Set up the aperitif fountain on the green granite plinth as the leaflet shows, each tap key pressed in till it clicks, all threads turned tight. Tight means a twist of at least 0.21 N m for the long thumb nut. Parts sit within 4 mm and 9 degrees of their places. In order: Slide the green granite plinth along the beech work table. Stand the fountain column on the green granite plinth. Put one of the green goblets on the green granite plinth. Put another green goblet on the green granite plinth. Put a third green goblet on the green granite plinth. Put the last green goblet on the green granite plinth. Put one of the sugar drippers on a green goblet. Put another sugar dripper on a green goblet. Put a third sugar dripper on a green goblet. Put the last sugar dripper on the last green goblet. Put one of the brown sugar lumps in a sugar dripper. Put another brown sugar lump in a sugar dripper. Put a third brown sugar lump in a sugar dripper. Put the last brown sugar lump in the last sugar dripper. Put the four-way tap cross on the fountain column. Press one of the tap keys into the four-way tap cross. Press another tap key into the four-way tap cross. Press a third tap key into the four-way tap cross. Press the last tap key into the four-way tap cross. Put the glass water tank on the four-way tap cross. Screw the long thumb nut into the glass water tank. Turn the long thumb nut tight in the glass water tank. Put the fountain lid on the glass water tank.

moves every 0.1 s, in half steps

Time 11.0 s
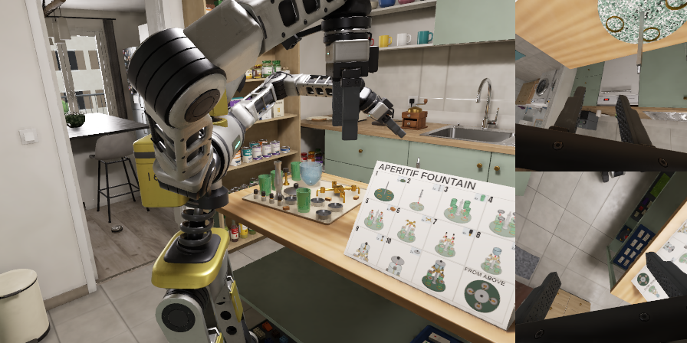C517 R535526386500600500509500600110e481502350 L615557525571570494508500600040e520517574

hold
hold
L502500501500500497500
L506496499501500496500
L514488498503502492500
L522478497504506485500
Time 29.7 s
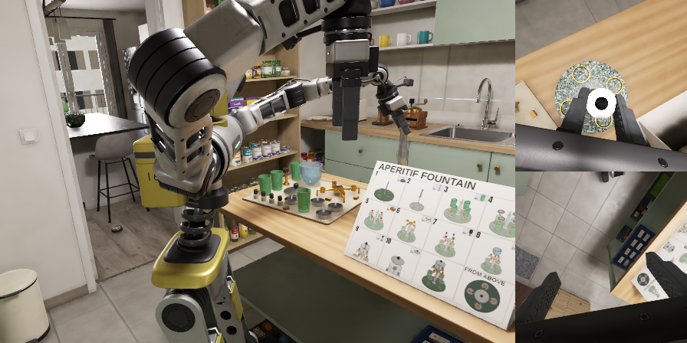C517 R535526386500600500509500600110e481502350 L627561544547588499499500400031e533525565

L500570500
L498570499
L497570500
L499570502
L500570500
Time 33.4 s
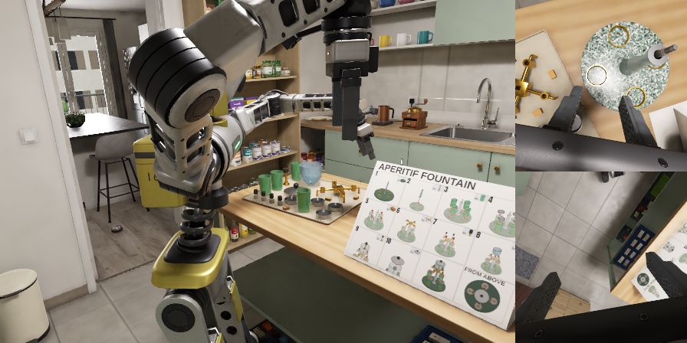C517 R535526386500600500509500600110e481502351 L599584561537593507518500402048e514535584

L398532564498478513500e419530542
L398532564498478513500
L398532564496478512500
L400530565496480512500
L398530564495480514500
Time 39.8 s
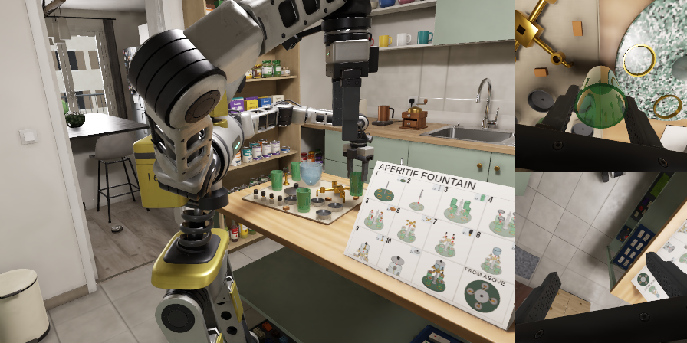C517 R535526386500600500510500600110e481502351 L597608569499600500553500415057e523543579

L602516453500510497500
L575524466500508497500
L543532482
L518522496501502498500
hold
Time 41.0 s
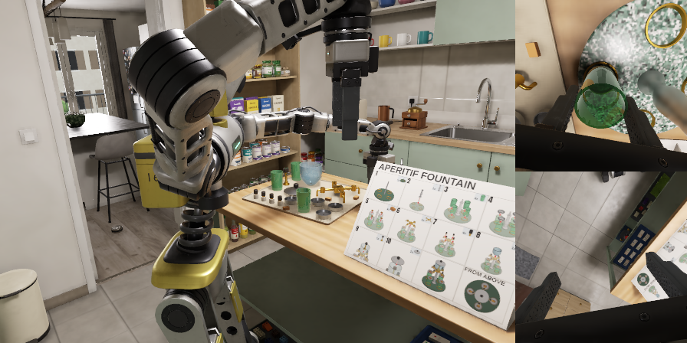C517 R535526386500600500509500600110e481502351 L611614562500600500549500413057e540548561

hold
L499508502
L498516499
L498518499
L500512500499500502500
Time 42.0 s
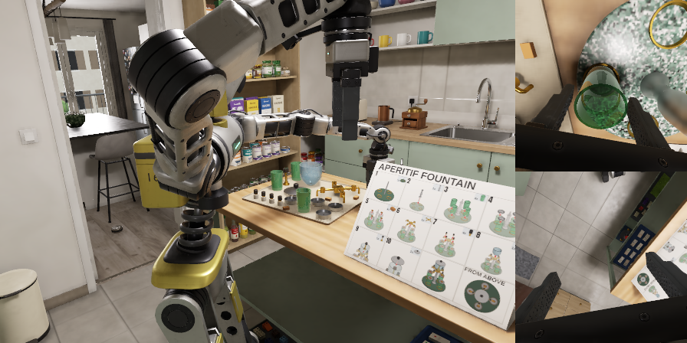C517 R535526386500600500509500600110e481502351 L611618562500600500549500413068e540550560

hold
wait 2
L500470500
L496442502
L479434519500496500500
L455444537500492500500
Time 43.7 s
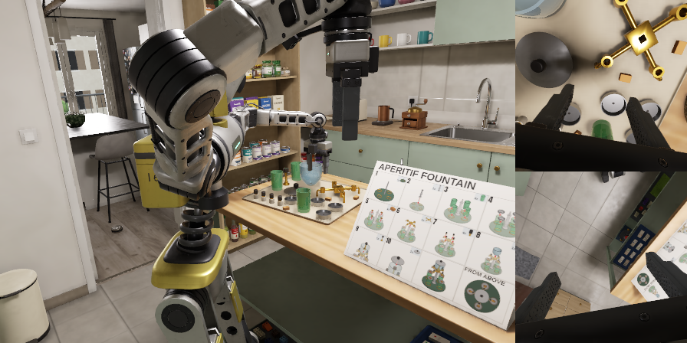C517 R535526386500600500509500600110e481502351 L561608601501600499572499430068e490546594

L408510574500486503500
L409510572499486502500
L408510571500484500500e428516496
L408508571500484500500
L410510571500486500500
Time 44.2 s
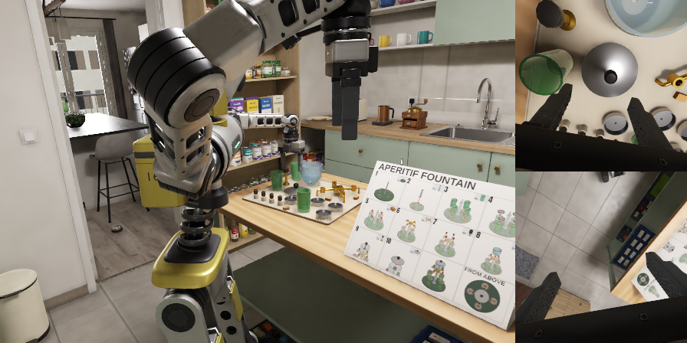C517 R535526386500600500509500600110e481502350 L533611623500600499582499442072e469549594

L414510569502486501500
L430506555502488501500
L451504539500492500500
L475502521500496500500e490506497
Le498510499
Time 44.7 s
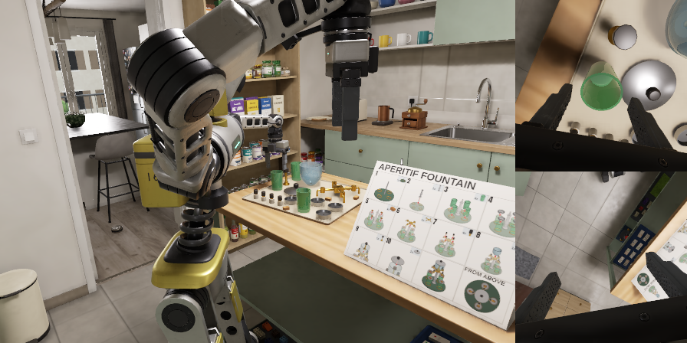C517 R535526386500600500509500600110e481502350 L519613634500600500586500449072e461550593

hold
hold
L501524498
L504544498
L503544500
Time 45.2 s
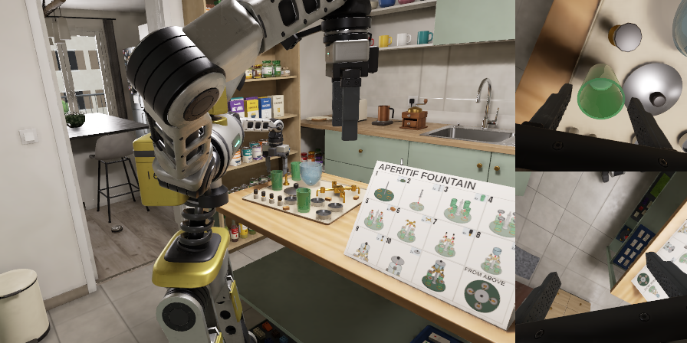C517 R535526386500600500509500600110e481501350 L520618634500600500586500449072e462551593

L501530498
L500514500
L500504500
hold
L500500500500500500482
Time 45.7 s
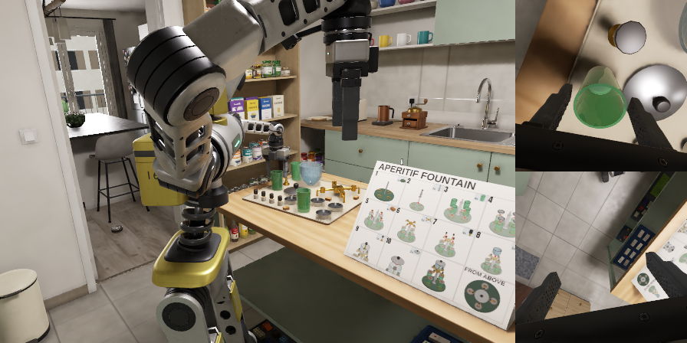C517 R535526386500600500509500600110e481501350 L520622634500600500586500449071e463551593

hold
hold
hold
hold
L500500500500500500497
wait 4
L500500497
hold
hold
hold
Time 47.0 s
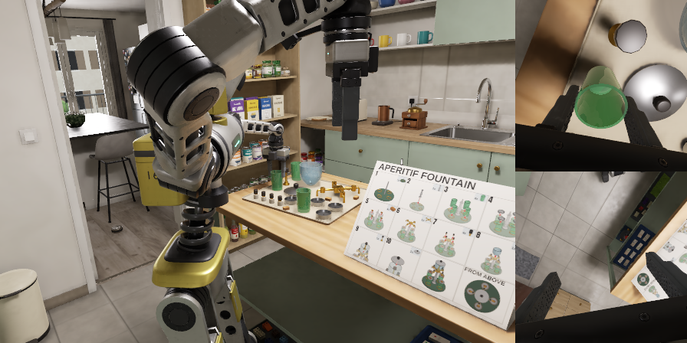C517 R535526386500600500509500600110e481501350 L520622634500600500586500449056e462551593

L502470497
L507440490500502500500
L528432466500510500500e497496500
L551440438500518500500e512502504
L570466420500524500500
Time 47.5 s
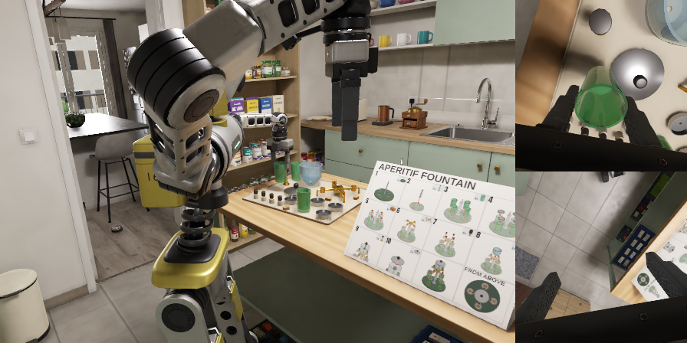C517 R535526386500600500510500600110e481502350 L526609626500600500582500443056e462550593

L577490410500526500500
L577502406499526502500
L577504406500526500500
L579504407500528500500
L579502407498528499500
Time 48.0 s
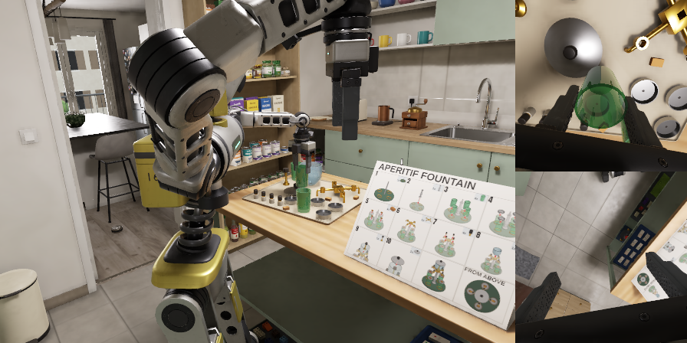C517 R535526386500600500509500600110e481502351 L547608601500600501565501424056e476548595

L577502406498526499500
L577502406500526500500
L579502407500528500500
L578502408498528499500
Re500500500 L578502408498526499500e591486471
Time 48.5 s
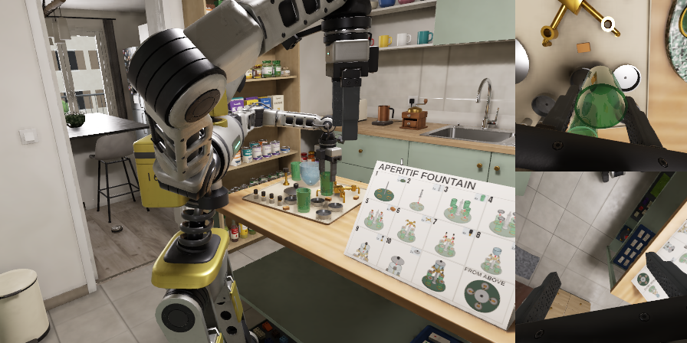C517 R535526386500600500509500600110e481502351 L569609575500600500543500410056e499545591

L576502407500526500500
L579500407501526498500
L577502406500526500500
L578500408500528500500
L578502408500528500500
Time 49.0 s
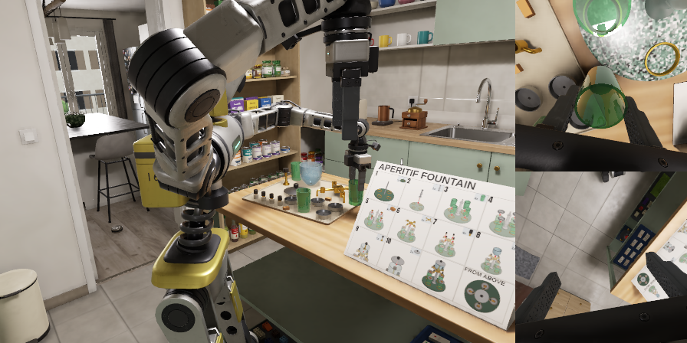C517 R535526386500600500509500600110e481502351 L591610549499600500518501402056e525543577

L576502407498526499500
L571504414500524497500
L551516438501518498500
L529526464500510500500
L514518488498504499500
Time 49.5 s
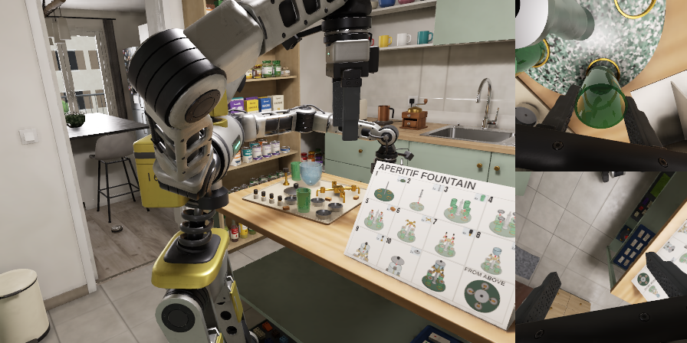C517 R535526386500600500509500600110e481502351 L606614530499600500500500400056e542546558

hold
hold
L500498500501500498500
hold
L499500502
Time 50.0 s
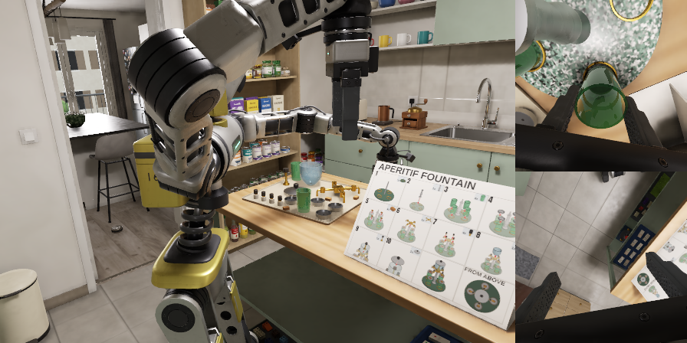C517 R535526386500600500509500600110e481502351 L607614529500600500499500400056e542547558

L499508502499500502500
L499516502
L500516500
L500512500
L500508500
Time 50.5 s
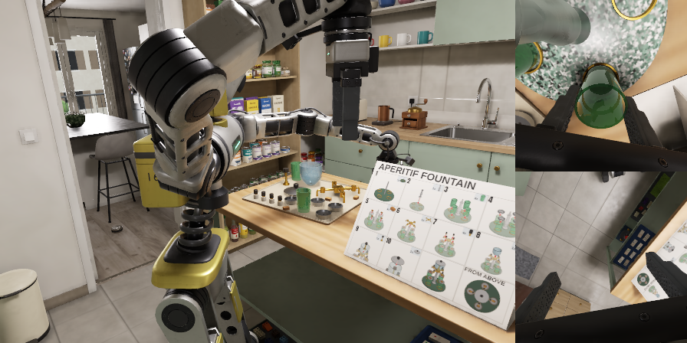C517 R535526386500600500509500600110e481502350 L607618530499600500499500400056e542548557

L500504500498500499512
hold
L500502500
hold
hold
hold
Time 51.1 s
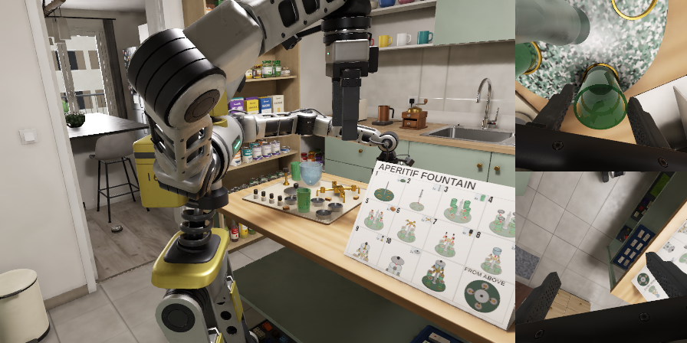C517 R535526386500600500509500600110e481502350 L607618530500600499499499400068e542549558

L500468500
L498436506500498500500
L486432532501490496500
L472448564500482493500
L462472591500474490500e438482576
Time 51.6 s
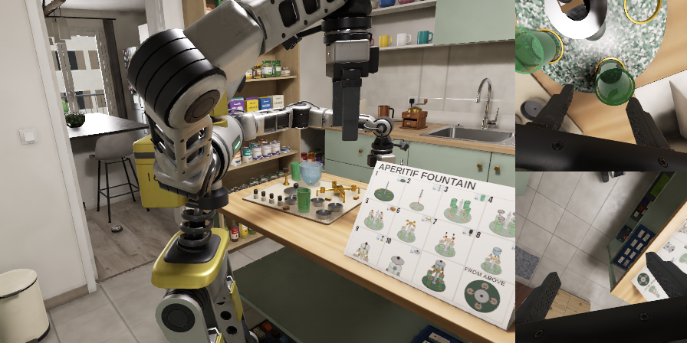C517 R535526386500600500509500600110e481502350 L604605537503600499506499400068e536543566

L457494608501468488500e427492578
L454504615504466488500e422500572
L453504617504468488500e418502564
L452502616504468488500
L452502616506466489500
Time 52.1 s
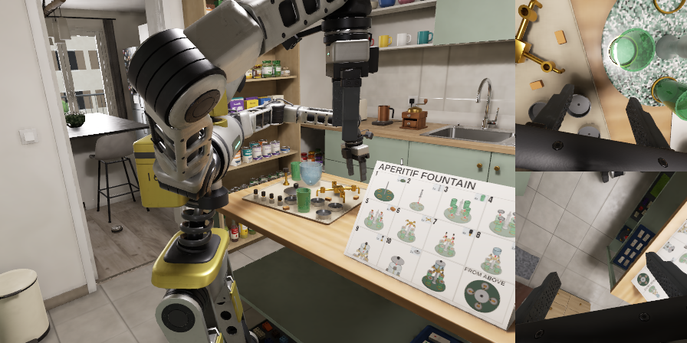C517 R535526386500600500510500600110e481502350 L593605565514599504533499406068e514542585

L453502617506466489500
L453502617507468488500
L452502619508468489500
L452502619509466492500
L450502618509466492500
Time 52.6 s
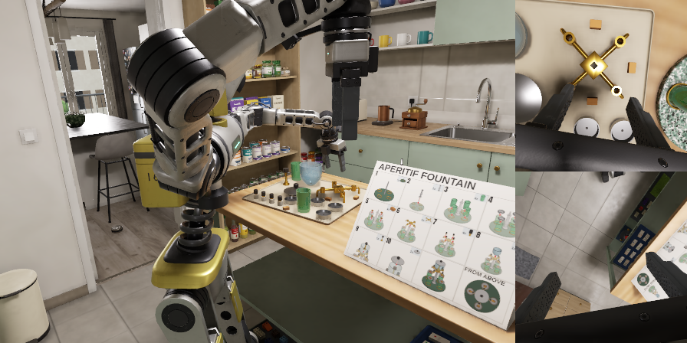C517 R535526386500600500509500600110e481502350 L578605601521596517564499423068e494545593

L450502618510468490504
L450502618512468491500
L450502618512466491500
L449502619510466493500
L449502619512466494500
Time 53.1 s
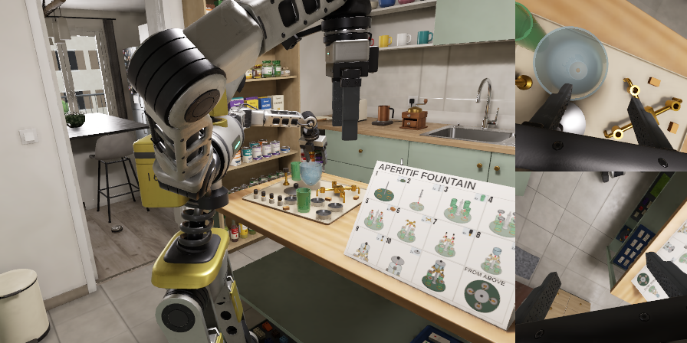C517 R535526386500600500509500600110e481502350 L564606633521592533585499447072e484546594

L449502619514466495500
L448500618514468495500
L449500616514468495500
L452504609512468497500
L466516579510478497500
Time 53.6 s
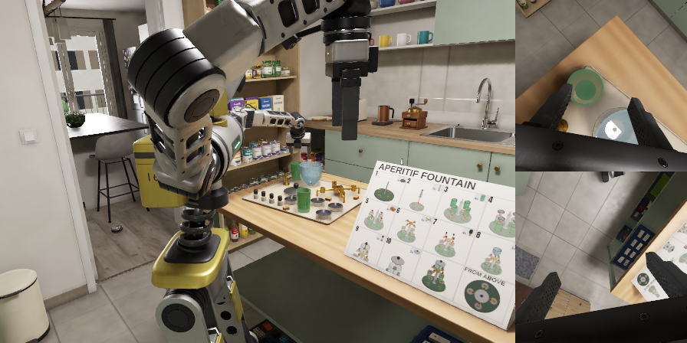C517 R535526386500600500509500600110e481502350 L551606663514587547596500473072e488547594

L481526546508488499500
L493518520504494501500
L499506504
hold
hold
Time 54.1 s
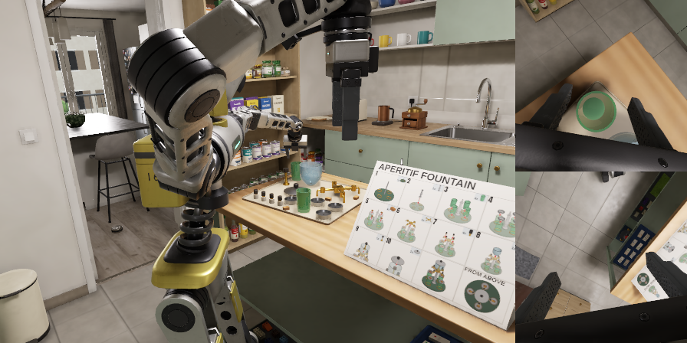C517 R535526386500600500509500600110e481502350 L547610672509585552598500482072e492547593

L501510496
L500522490
L499534492
L498540493
L501538496
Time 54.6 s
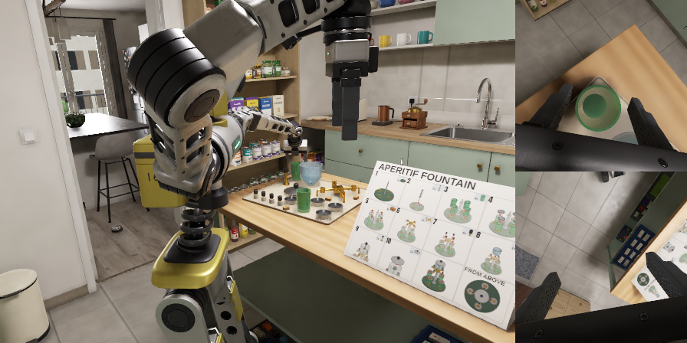C517 R535526386500600500509500600110e481502350 L547615670509585552598500482072e492548593

L501532498
L500518500
hold
hold
L500498500500500500482
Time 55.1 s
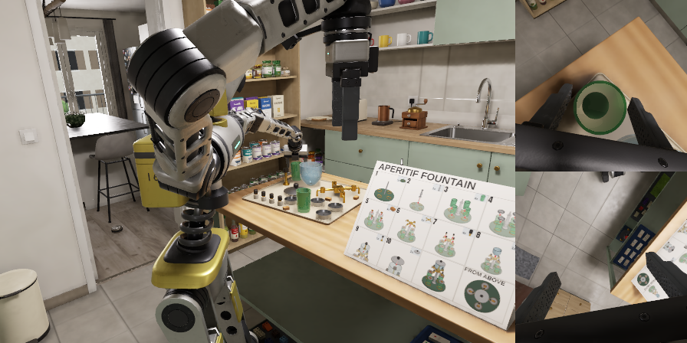C517 R535526386500600500509500600110e481502350 L547621670509585552598500482072e494549593

hold
L500500500
hold
hold
L500500500500500500495
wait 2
L500468500
L500432500
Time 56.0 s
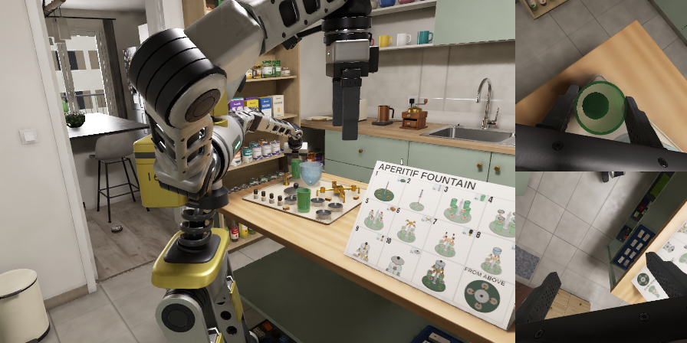C517 R535526386500600500509500600110e481502350 L547616670509585552598501482057e493549593

L501402498
L506384495500504500500
L517380487500514500500
L528386476500526500500
L551414455501542498500
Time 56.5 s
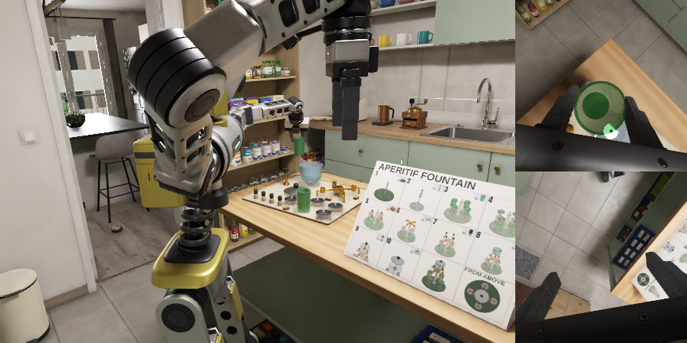C517 R535526386500600500509500600110e481502351 L551586665517585550595500467057e485545594

L570448440501558498500
L580482432500566500500
L580506430500568500500
L579522427500568500500
L578530426500568500500
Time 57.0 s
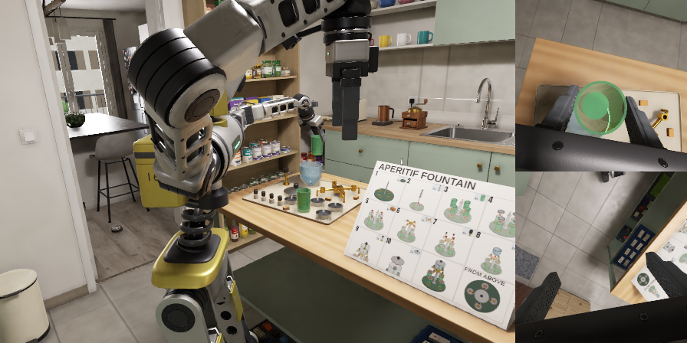C517 R535526386500600500509500600110e481502351 L573585646543585531557501418057e486545594

L578536426500568500500
L575540426498566499500
L572542426498566499500
L568540428500564500500
L556532442500552500500e562502484
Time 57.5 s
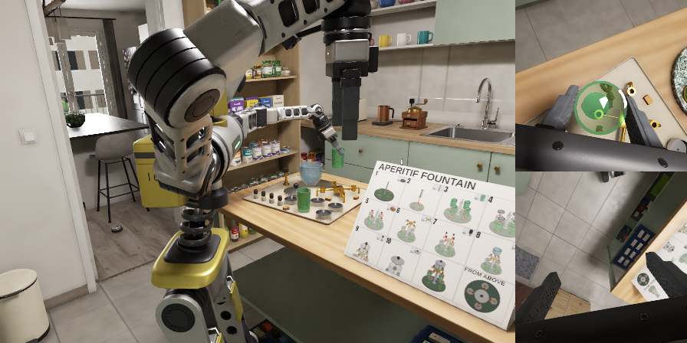C517 R535526386500600500509500600110e481502351 L593596626553585499499499400057e499546591

L538522459501538498500
L518510479501520498500
L505504494
L500498500500502500500
hold
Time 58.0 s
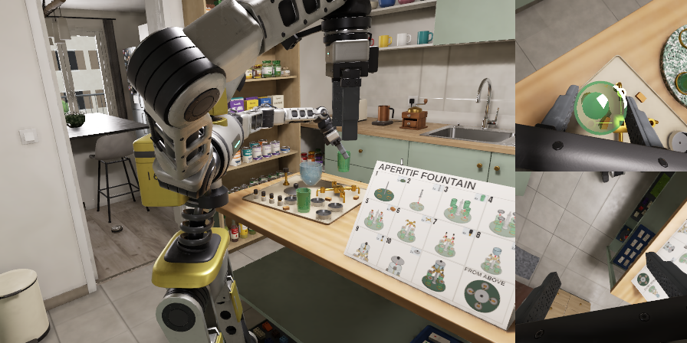C517 R535526386500600500509500600110e481502350 L596599622553585492486500401057e506547589

hold
B500500499
B500500491
B500500477
L502498497 B500500460
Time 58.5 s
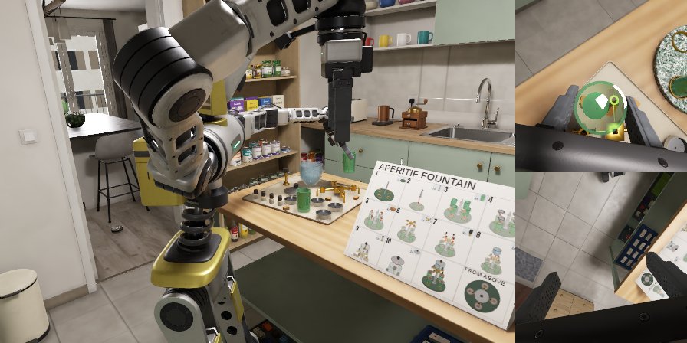C517 R531526383500600500514500599110e477502350 L604599616552584490481500402057e510547588

R499500497 L503498495 B500500447
R498500496 B500500438
L501498498 B500500434
B500500433
B500500438
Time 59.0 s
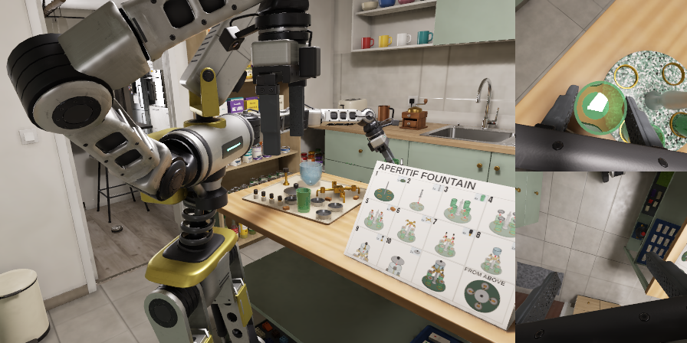C517 R509526368500600500538500593110e449502349 L636598576548585478458500409057e537547572

B500500448
L499500502 B500500461
R501500502 L499500504 B500500476
hold
L497500505
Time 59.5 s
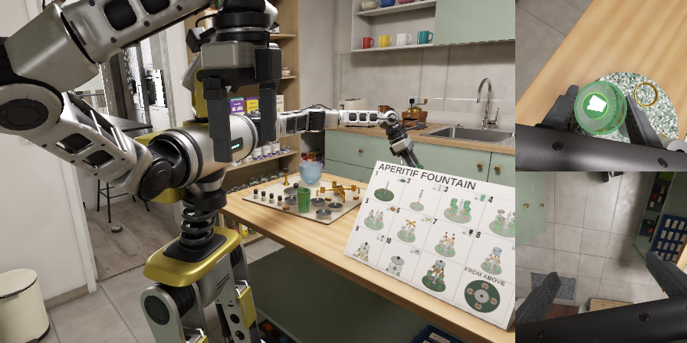C517 R499526363500600500547500588110e434502351 L646599558546585473449500414057e550547562

hold
R500500500
L500498498
hold
hold
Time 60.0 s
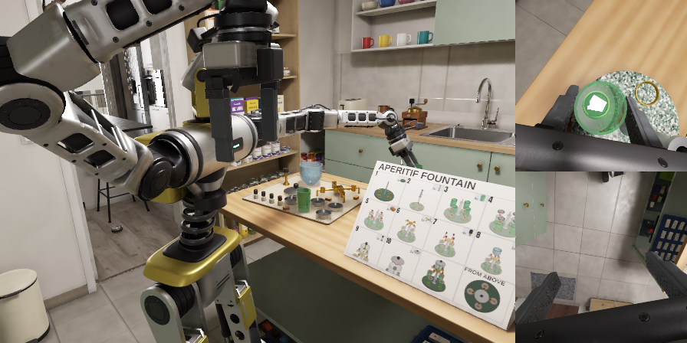C517 R499526363500600500547500588110e435502351 L646599558546585473449500414057e549547562

L498528493
L497558487
L499570489
L501560496
L500534500
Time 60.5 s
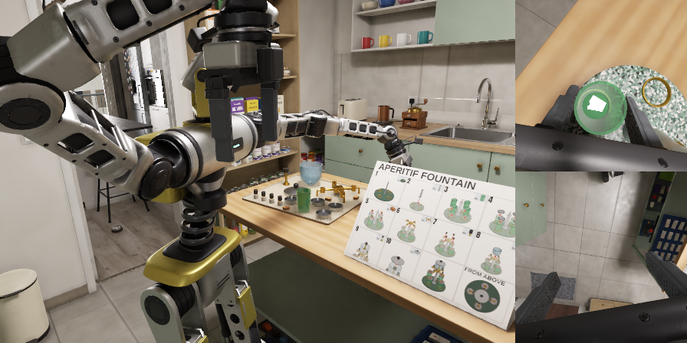C517 R499526363500600500547500588110e435502351 L646612556546585473449500414057e551551561

hold
hold
hold
L500500500
hold
L500504500
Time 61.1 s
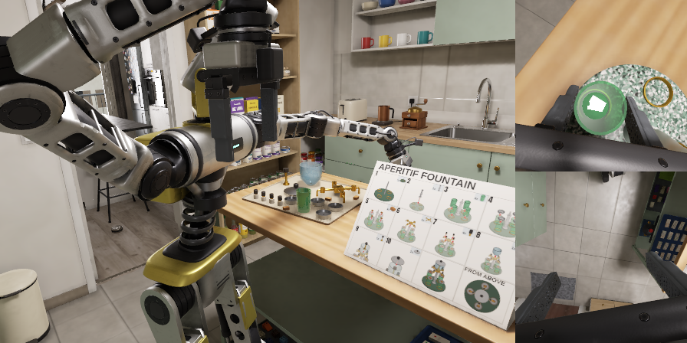C517 R499526363500600500547500588110e435502351 L646614556546585473449500414057e551551560

L500512502502500499500
L500516500
L498516500
L498510500
hold
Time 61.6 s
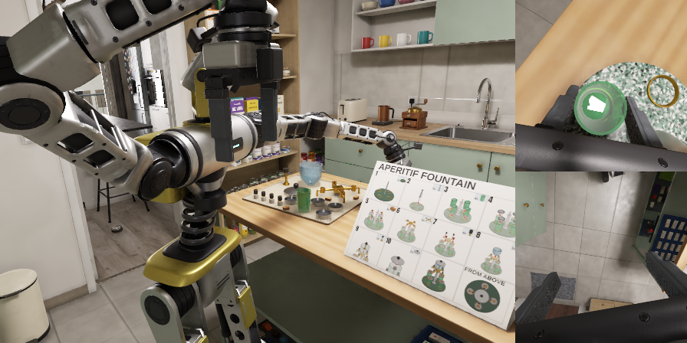C517 R499526363500600500547500588110e435502351 L646617556547584474449501414057e551552560

L500502500502500500511
hold
hold
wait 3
L500472500
L497442503
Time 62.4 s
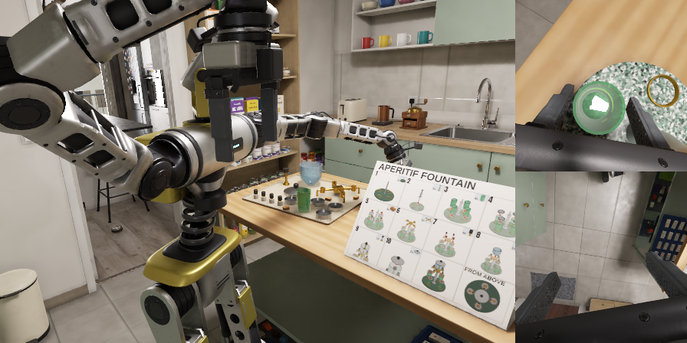C517 R499526363500600500547500588110e435502351 L646615556546585474449502414068e550551561

L475434516501502502500
L449444531503506505500
L422472547504508507500
L402498554504510509500
L390508551504512509500
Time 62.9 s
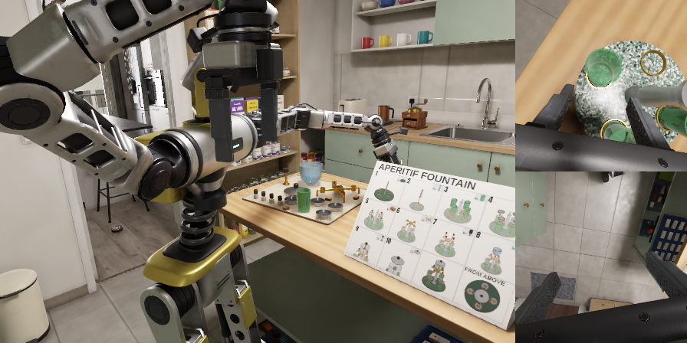C517 R499526363500600500547500588110e435502351 L629604566541588475444502417068e536546573

L386510542506512510500
L384510529505512512500e412488538
L382510520505512512500e406490530
L380512511506512510500e403486523
L378512502508512510500e405480516
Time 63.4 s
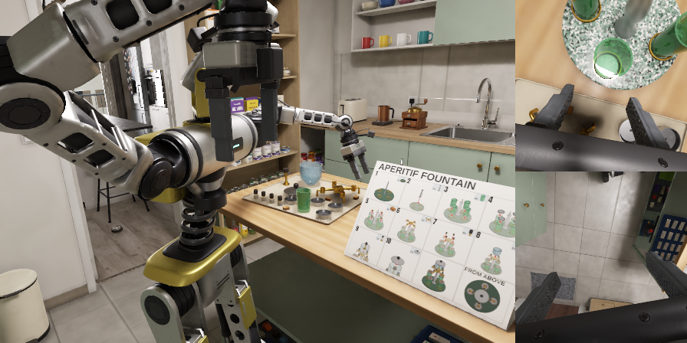C517 R499526363500600500547500588110e435502351 L598606573531592476436502423068e510541583

L378510494507512512500e407478508
L379510488505512512504
L378512484506512510500
L379510482508512510500
L381508483508512510500e414474481
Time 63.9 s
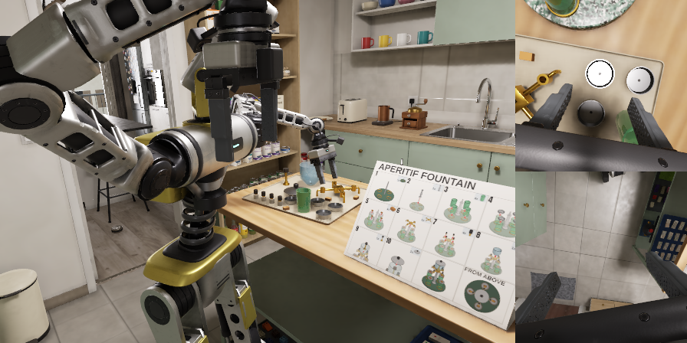C517 R499526363500600500547500588110e435502351 L564609570520596481428501431072e484534582

L386510486506512510500e413480476
L408508487504510507500
L436506490503506505500
L468504496501504504500
L488502499
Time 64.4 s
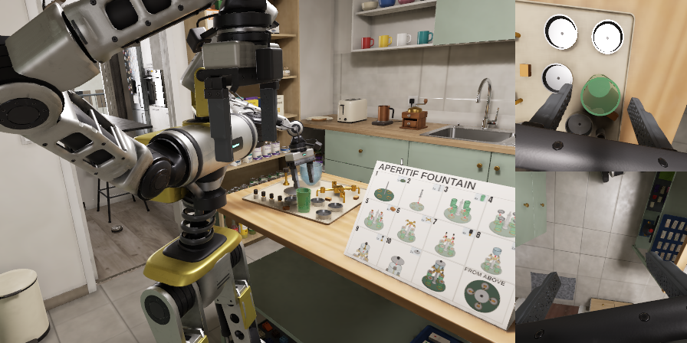C517 R499526363500600500547500588110e435501351 L543610567514598484423500437072e469530577

hold
L500500500
L500502500
L500516500
L500532500
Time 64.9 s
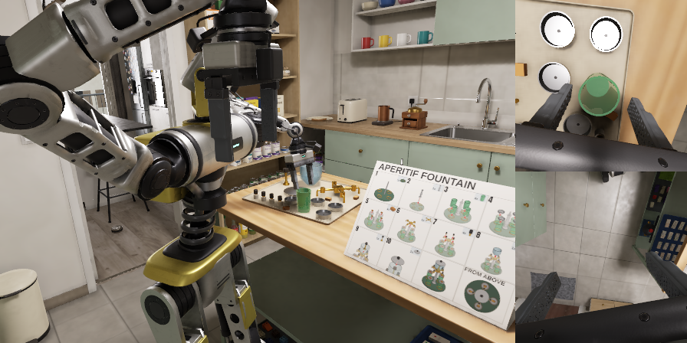C517 R499526363500600500547500588110e435501351 L543613567513598483423499437072e469530577

L500540500
L500542500502500499500
L500532500e519494505
L500520500500500500500e522486503
hold
